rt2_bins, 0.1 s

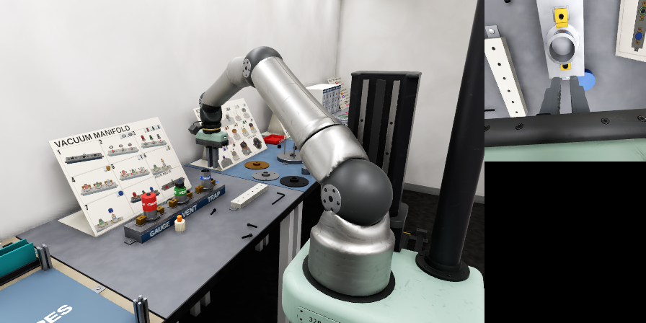R -309 -572 116, 0 0 -100, 0 -100 0, 12. Base. Camera 582 109 494, -81 -50 -31, -53 85 -1

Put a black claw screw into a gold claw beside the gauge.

0 135 134 133 128 128 132 219 128 128 128
